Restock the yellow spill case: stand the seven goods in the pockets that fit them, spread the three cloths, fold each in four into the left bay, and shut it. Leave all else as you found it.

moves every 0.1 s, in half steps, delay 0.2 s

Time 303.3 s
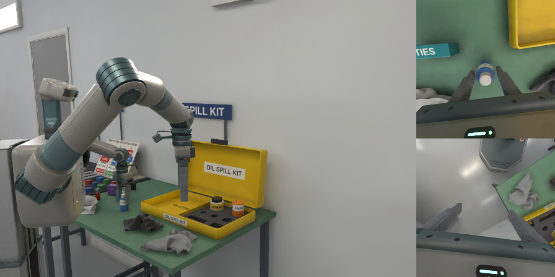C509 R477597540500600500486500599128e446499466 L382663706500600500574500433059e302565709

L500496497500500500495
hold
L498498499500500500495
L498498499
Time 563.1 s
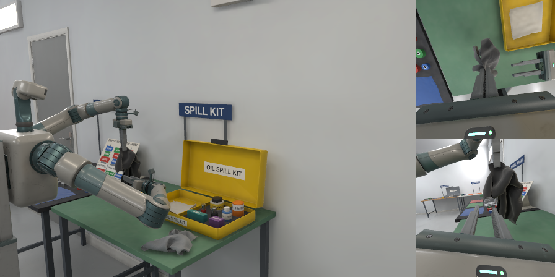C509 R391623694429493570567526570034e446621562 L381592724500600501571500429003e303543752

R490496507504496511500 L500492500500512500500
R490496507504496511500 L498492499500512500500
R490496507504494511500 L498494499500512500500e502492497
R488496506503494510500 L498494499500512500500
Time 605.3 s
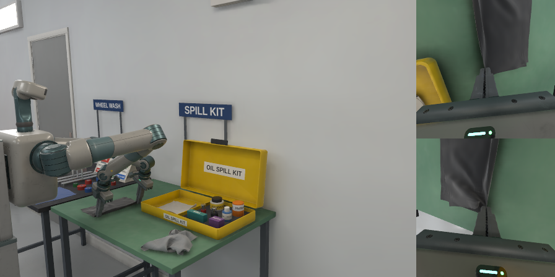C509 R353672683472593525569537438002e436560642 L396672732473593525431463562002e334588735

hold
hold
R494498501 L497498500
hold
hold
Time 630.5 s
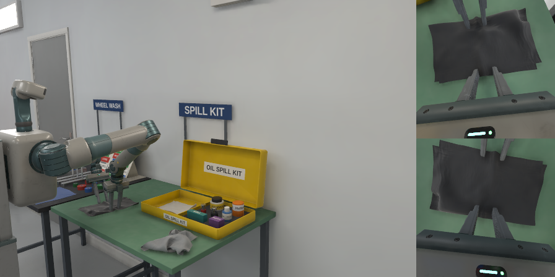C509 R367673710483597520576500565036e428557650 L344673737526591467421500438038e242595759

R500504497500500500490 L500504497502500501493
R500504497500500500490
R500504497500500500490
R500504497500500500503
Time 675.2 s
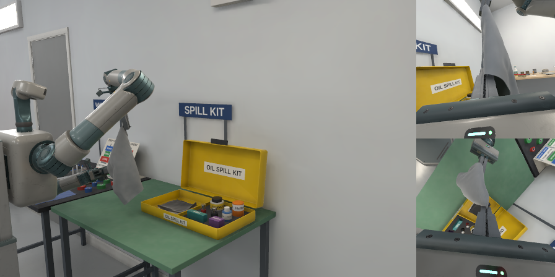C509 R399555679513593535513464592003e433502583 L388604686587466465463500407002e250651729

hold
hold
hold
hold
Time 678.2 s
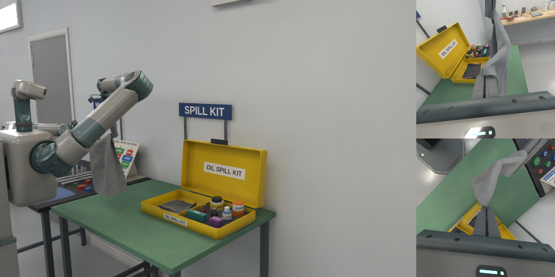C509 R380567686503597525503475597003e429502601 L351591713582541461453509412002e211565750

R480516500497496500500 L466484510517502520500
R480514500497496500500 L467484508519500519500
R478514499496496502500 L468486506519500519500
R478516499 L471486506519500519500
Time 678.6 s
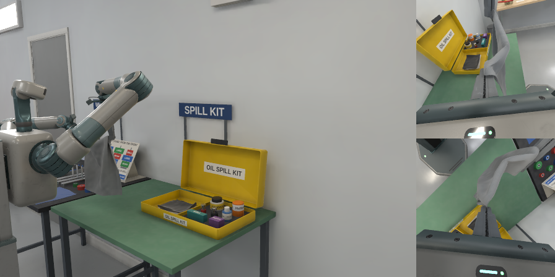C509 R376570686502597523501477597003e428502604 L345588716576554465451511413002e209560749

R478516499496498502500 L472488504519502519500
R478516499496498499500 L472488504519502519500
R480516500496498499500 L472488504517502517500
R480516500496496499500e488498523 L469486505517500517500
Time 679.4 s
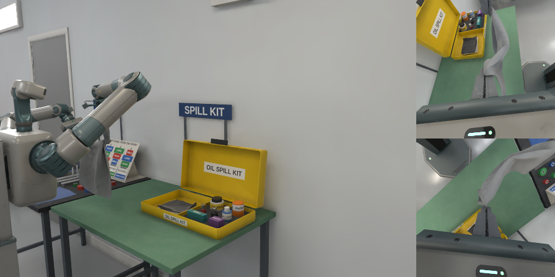C509 R370576688501598519498481598003e425502611 L335584719563574477448519417002e211552748

R480516500496498502500 L471486506519502519500e513466499
R480514500496498502500 L471486506517500517500
R483510500497498500500 L476488505515500513500
R487508498 L483490500510500510500
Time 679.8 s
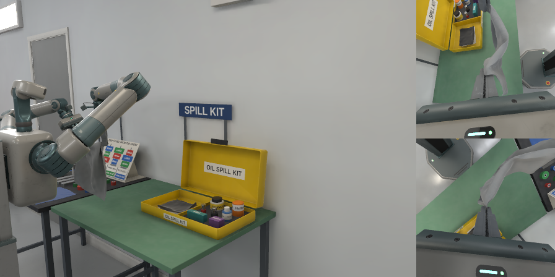C509 R366579688500599516497484599003e424503615 L330582721555582485445522419002e213548748

L491494498
hold
L500498497502500501500
L500498497
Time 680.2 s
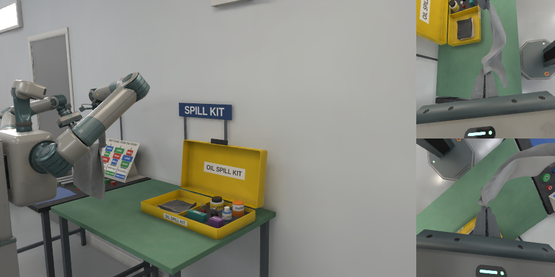C509 R364580688499599515496485599003e423503617 L327581722550586491444523420002e214544748

hold
hold
hold
hold
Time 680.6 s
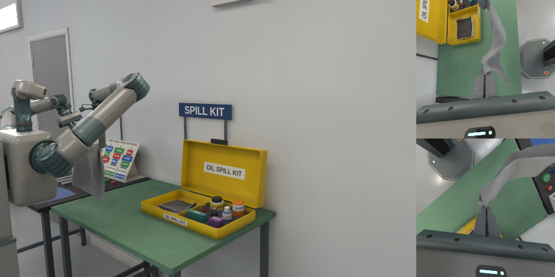C509 R364580688499599515496485599003e423503617 L327581722549587491444523421002e214544748

hold
hold
hold
hold
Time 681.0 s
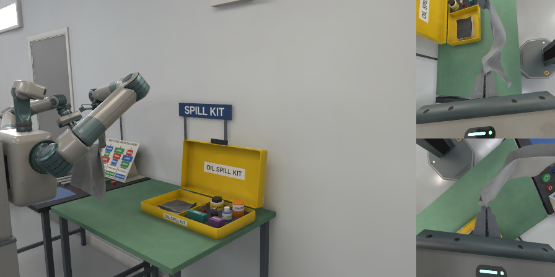C509 R364580688499599515496485599003e423503617 L326581722549587491444523421002e214544748

hold
hold
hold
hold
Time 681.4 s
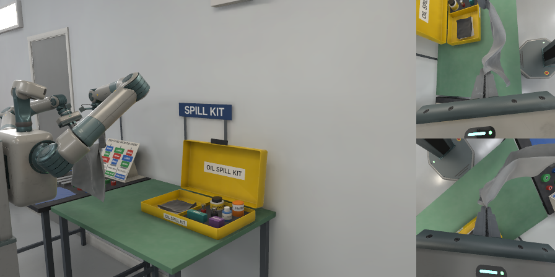C509 R364580688499599515496485599003e423503617 L326581722549587491444523421002e214544748

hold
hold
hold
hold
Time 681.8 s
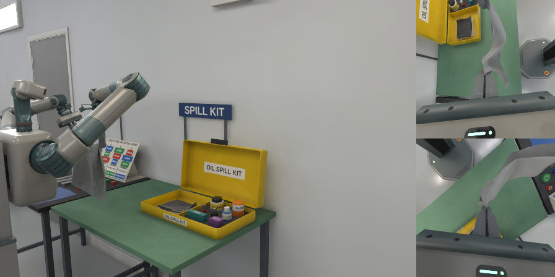C509 R364580688499599515496485599003e423503617 L326581722549587491444523421002e214544748

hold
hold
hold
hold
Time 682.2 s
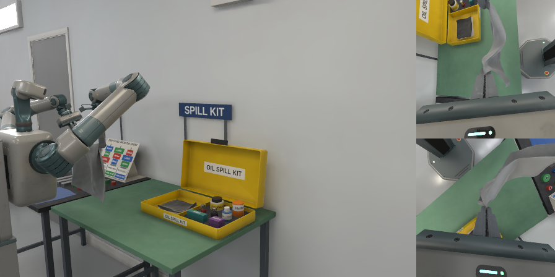C509 R364580688499599515496485599003e423503617 L326581722549587491444523421002e214544748

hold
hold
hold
R501504496498500499500 L500506497
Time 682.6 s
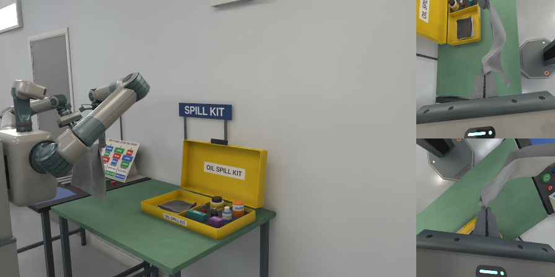C509 R364580688499599515496485599003e423503617 L326581722549587491444523421002e214544748

R504512495 L498516499
R505524494497498498500 L497532500503500500500
R506532495494498498500 L496542505504498498500
R509538494494498498500 L496550505
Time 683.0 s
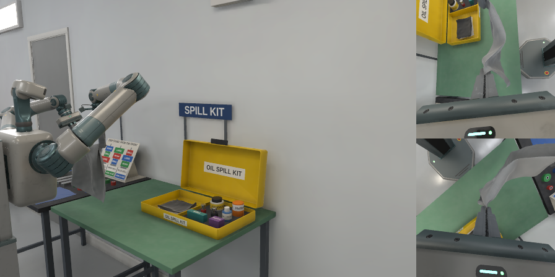C509 R364581688500599515496485599003e423503618 L326582722549587491444523421002e214544748

R510540497494500498500 L497554508502498497500
R514544501495500496500e502516521 L502556511505498496500
R517550507e503522522 L508556516506498495500
R523554517496500499500e508530526 L518558523506496495500
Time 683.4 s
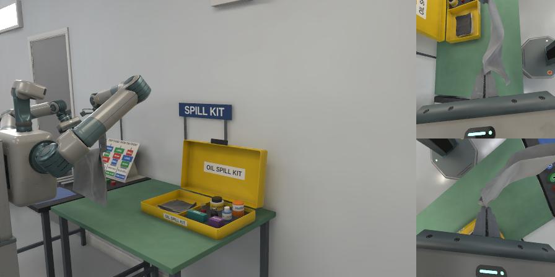C509 R365587688501599512495488599003e424506620 L326589723550586493445525420002e212549748

R529558524e516542529 L527558530506496495500
R533560529496500502500e519546531 L534560535508496493500
R535564533498500503500e519548531 L536560539508496493500
R536564536 L538560540508496493500
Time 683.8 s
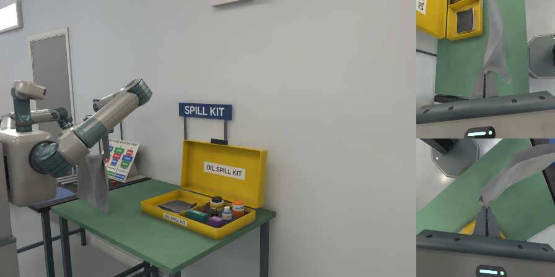C509 R368596690501600509495491599003e425510624 L328599727552585496447529420002e211553749

R538564540499500502500 L538560543508494493500
R541564542 L543560546509494494500
R546566546499500502500 L546562552510494493500e531512518
R549566548 L550562554510494493500e537516520
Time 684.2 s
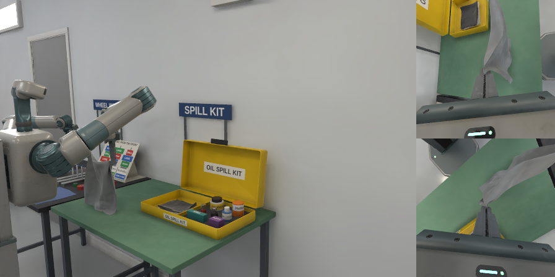C509 R374607697500600507495493600003e428518629 L334610734555583500450533420002e214557751

R549566551499500502500 L550562554509494492500e536518519
R549566551 L550560554508496493500
R546566552 L547560554508496493500
R548568550500500500500 L547562554509494494500
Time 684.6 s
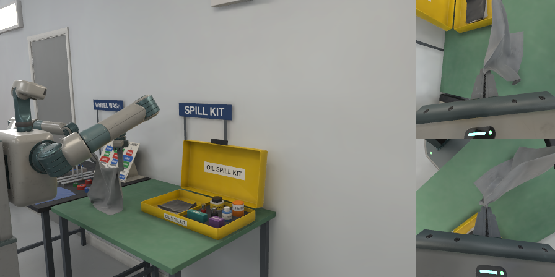C509 R382618705498600506495494600003e431528634 L343620743558581506454539420002e220559754

R548568550499500502500 L548562556510494493500
R549566551e498560533 L551562555509494492500
R549566551 L551560555509494492500
R548566550500500500500 L550560554509494492500
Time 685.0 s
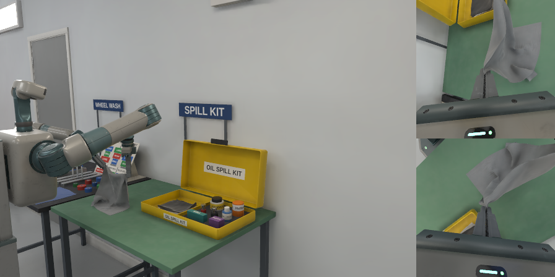C509 R390629714498600505495495600003e432538639 L351631752561579510457544421002e227563757

R548566550 L550560554510494493500
R548566550500500500500 L548560553508494493500e553536516
R548566550 L548560553508496493500
R544562545500500500500 L543556549508496493500
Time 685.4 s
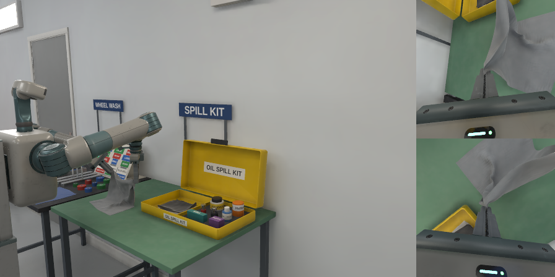C509 R398640723497600504495496600003e431547644 L359641761564576515461549422002e234569760

R542558541 L541552545506496495500
R537554537 L536546542506496495500
R536552536 L538546540506496495500
R536552536 L536546539
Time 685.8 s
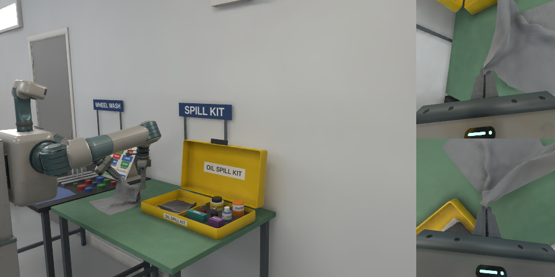C509 R406651731496600503495497600003e429558650 L367651770566573519465553423002e241575762

R536552536 L536546539505496496500
R536552536 L536546539505496496500
R534552535 L534544538505496496500e548530503
R527546530 L529538531505498496500
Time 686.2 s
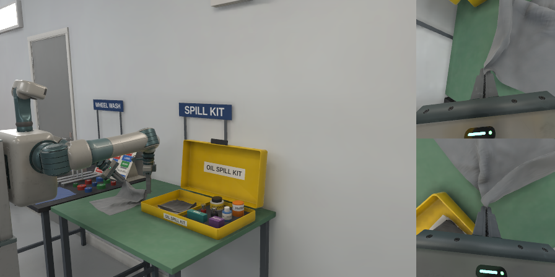C509 R412660738496600503495497600003e425567654 L373659777567571522467555423002e248581762

R521540523500500497500 L521532523
R515532513498500496500 L514524515
R510528507496500495500 L508518509
R506522502495500494500 L506514505
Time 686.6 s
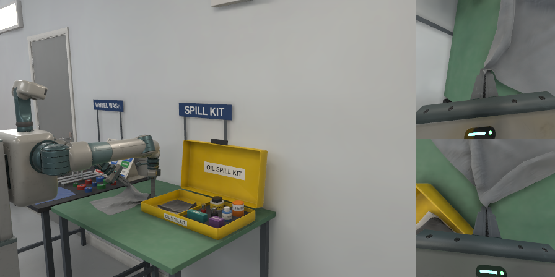C509 R417668743496600503495497600003e420575659 L378667783568569524469557424002e254585763

R504520501495500494500 L503512502501498498500
hold
hold
hold
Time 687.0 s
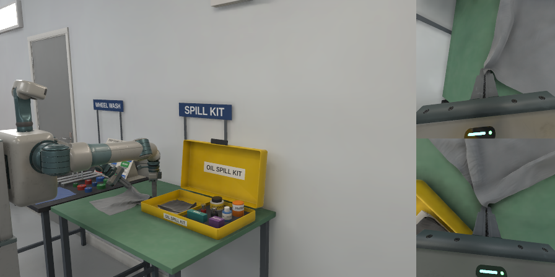C509 R418673745499600500495500600003e415579662 L379670784568569525469558424002e256587762

hold
R501494496500500500509
R502490494
R503484492500500500509
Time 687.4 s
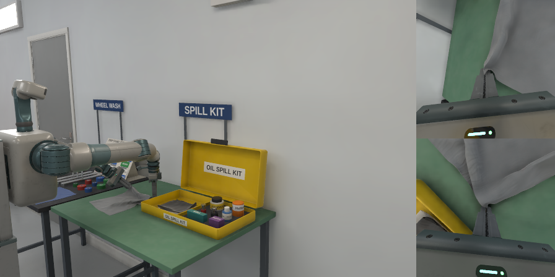C509 R418674745500600500495500600003e414580663 L379670785568568525470558424002e256588762

R504482491
R506482489
R508488489
R508492489
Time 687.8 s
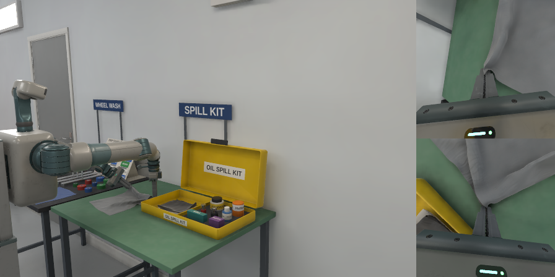C509 R419672744500600500495500600003e415579662 L379670785568568525470558424002e256588762

R508494489
R509496487
R509496487
R509496487
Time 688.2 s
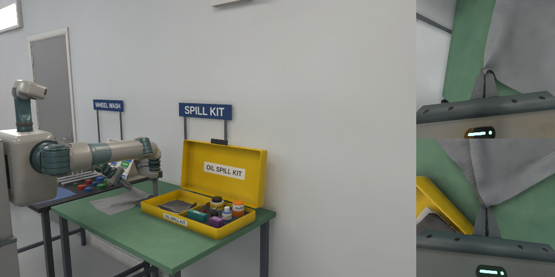C509 R420671743500600500495500600004e417578661 L379670785568568525470558424002e256588762

R511496488500500500509
R512496487
R509496487
R509496487
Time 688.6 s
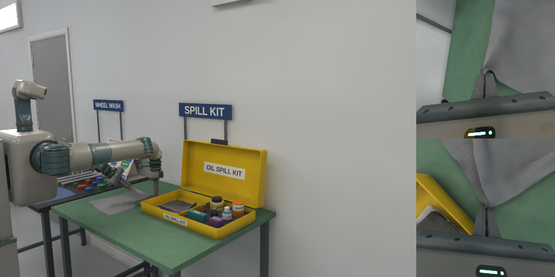C509 R422670742500600500495500600003e419577660 L379670785568568525470558424002e256588762

R508496489
hold
hold
hold
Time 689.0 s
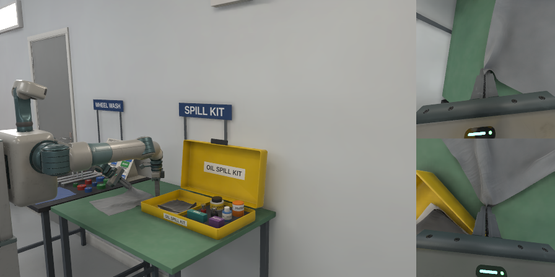C509 R423670740500600500495500600003e421577659 L379670785568568525470558424002e256588762

R501502496501500498490
R501506496
R501512496
R501514496
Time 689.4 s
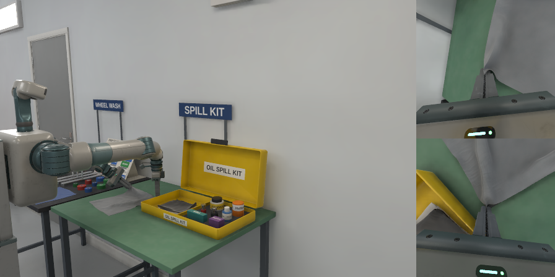C509 R424670740500600500495500600003e421576658 L379670785568568525470558424002e256588762

R500516497
R500512497
R500512497
hold
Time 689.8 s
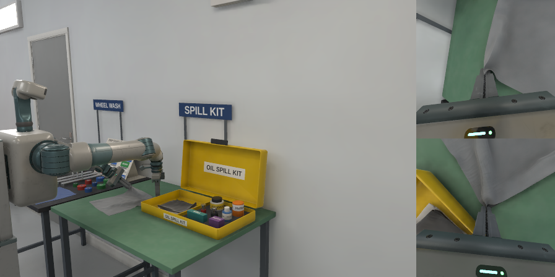C509 R424672740500600500495500600003e421578658 L379670784568568525470558424002e256588762

hold
R501506496
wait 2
R502506494500500500512 L500494500500500500512
R504506491500500500521 L500490503502500501520
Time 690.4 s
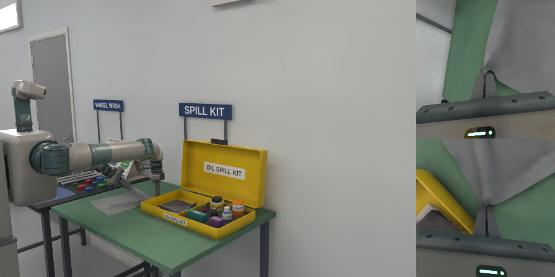C509 R424673740500600500495500600003e420578659 L379670784568568525470558424002e256588762

R506506492 L501488508
R506500492500500500509 L503490512
R504500491 L503490522500500500500
R504500491500500500508 L503492532
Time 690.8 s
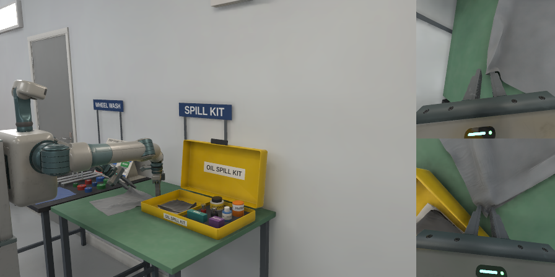C509 R424674740500600500495500600033e421579658 L379669786568569526470558425022e256587762

L498496540
R503500492 L494496545
L493496537
hold
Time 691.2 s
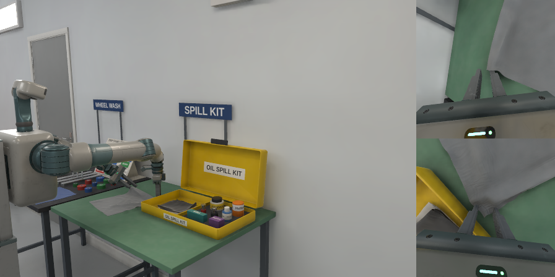C509 R425674739500600500495500600040e421579658 L380669791568569525470558424022e258585763

hold
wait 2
R501492496 L497496500
R499482494 L492492504
R498466496 L485486514
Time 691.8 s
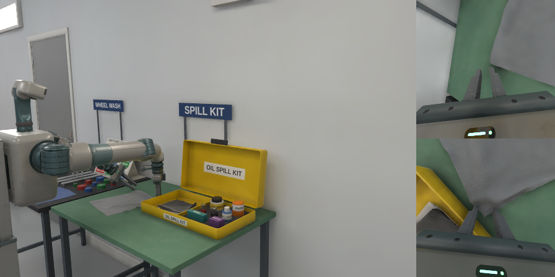C509 R425674739500600500495500600040e422578657 L379668795568569525470558424022e259582763

R495452496e499470502 L480482517
R492446497500502500500 L478478516499502504500
R489448494500506500500 L480474510500504507500
R481454489500516500500 L481468499498506516500
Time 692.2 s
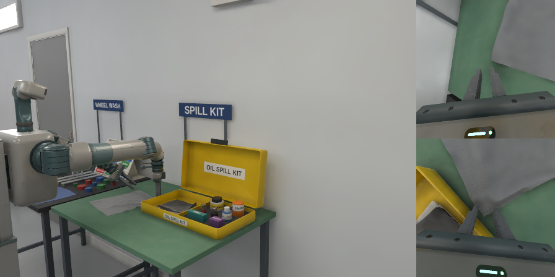C509 R425670739500600500495500600040e423575657 L377667797568569525470558424022e257581763

R473458483500526500500 L481464489498510523500e524432501
R465456480500534500500 L481456479497514530500e524444501
R461456476502538501500 L477454473497516535500e520460500
R458454476502540501500 L479452467496518536500
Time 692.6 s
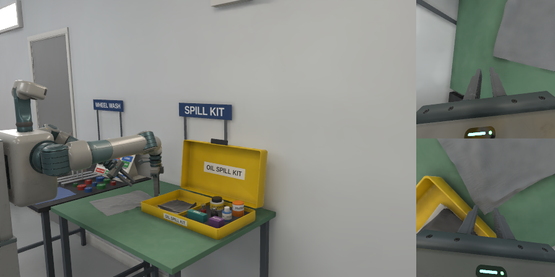C509 R422662738501600500502500600040e424569656 L374663799564573523464555425022e259571764

R456460475499540502500 L477454463494518538503
R457464471499540502500 L475460457494518538500
R455472467499540502500 L472466450494516538503
R452478460500540500500 L468476442493514537500
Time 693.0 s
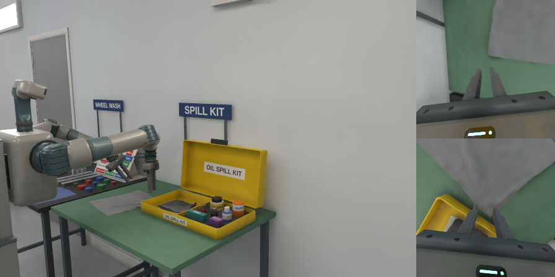C509 R416655735501600501524499597040e426561653 L370656795550585516447545428025e261563763

R449486455500540500500 L467486433493512537503
R448490452500540500500 L465492430491510536500e542470494
R448494452499540502497e502472491 L465494427492510534504e545470493
R450494453500540503500e499470492 L465494427492510534500e545472493
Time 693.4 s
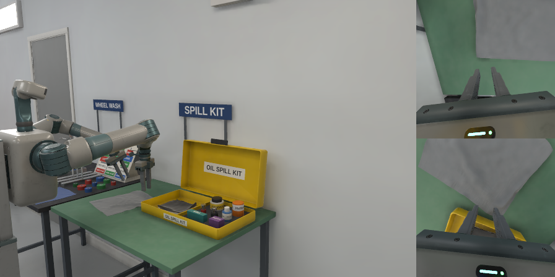C509 R408651729501600500546499589040e427554651 L365651787533594510433530432031e265557763

R450496453500540503500e498472493 L463494428492510534500e548476493
R455496457500536500500 L467494433492510531500
R461496462500530500500 L472494444493508527503
R471496471500522500500 L479494457495506521500
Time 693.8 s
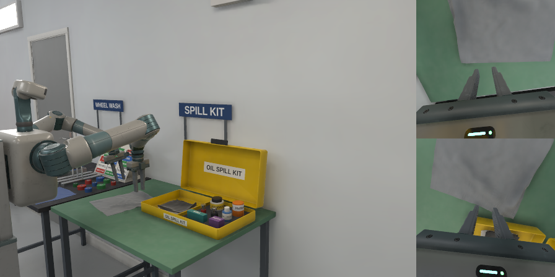C509 R400651722500600500565499576037e427548649 L360651775514599504425514435035e271551761

R480498480499516502500 L485496469497504515500
hold
R495498494
hold
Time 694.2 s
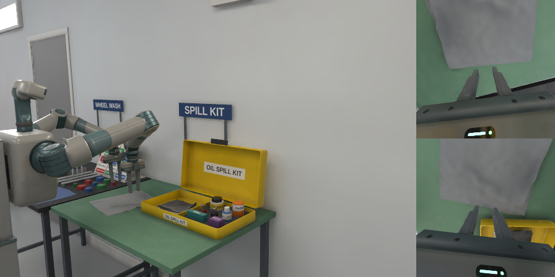C509 R394651717501600500575499566037e427545648 L355650768502600501421502438038e276549760

hold
hold
R501504496 L500504497
R501512496500502500500 L502512497
R504528495500504500500 L504528498500502500500
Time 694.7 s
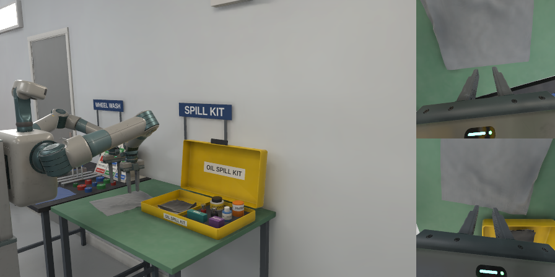C509 R393651717500600500576500564037e427545648 L355650767500600500421500439038e277549760

R505544494500506500500 L507544498
R506560492500508500500 L507560498500504500500e518562509
R506570492500510500500 L510570497500504500500e520564507
R503570492 L507570498
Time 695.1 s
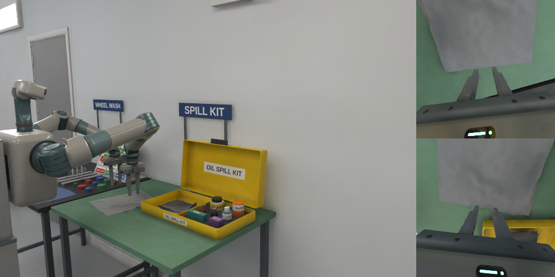C509 R394656716500600500578500563037e427547649 L356656767500600500421500439038e278552761

R502564494503506500500 L504564498
R501552496503502500500 L502552497501502498500
R501542496 L500542497
R500530497 L500530497
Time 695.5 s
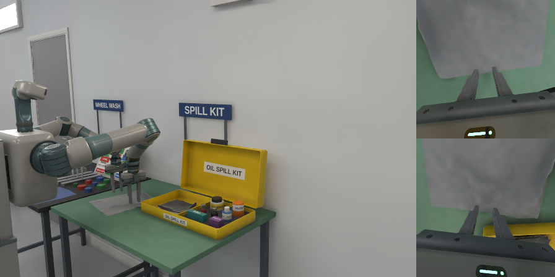C509 R395667716500600500581500559037e427554650 L357667767500600499420499440038e280561762

R498522499 L500522497
R498516499 L501514498
R500512497 L500512497
L500506497
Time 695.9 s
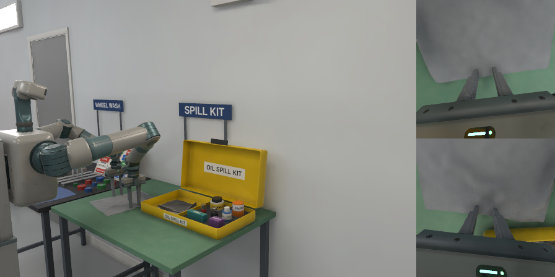C509 R394673716500600500581500559037e427558651 L357673767500600500419500441038e281565762

hold
hold
hold
R502500497500500500492 L500500497500500500491
hold
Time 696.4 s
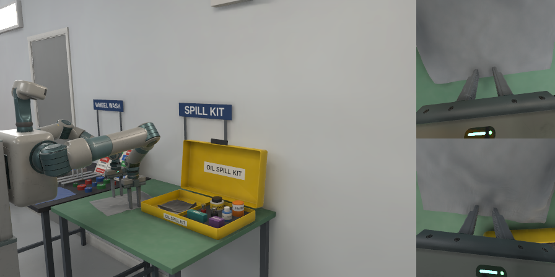C509 R394674716500600500581500559037e427559652 L357674767500600500419500441038e281566762

hold
hold
R500502497500500500493 L500500497502500501494
hold
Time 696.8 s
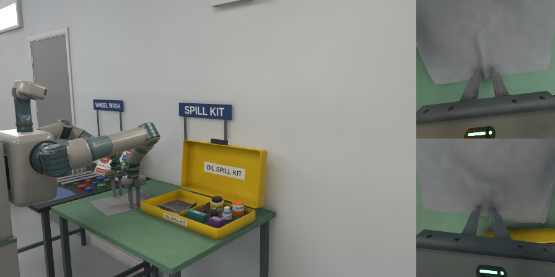C509 R395674716500600500580500559030e427559652 L357674767500600500419500441029e281566762

hold
L500500497500500500500
R500502497500500500493 L500500497500500500493
hold
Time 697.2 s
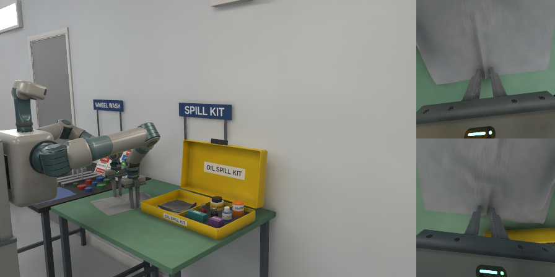C509 R395674716500600500580500559023e427559652 L357674767500600501419500441023e282566762

R500500497500500500492 L501500498500500500492
R500500497500500500492 L501500498500500500492
R500500497500500500495 L500500497500500500495
hold
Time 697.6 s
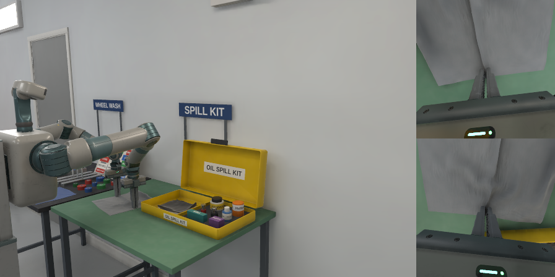C509 R395674716500600500580500559006e427559652 L357674767500600500419500441006e282566762

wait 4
Re503514500
Re516536489
Re527562480
Re529574477
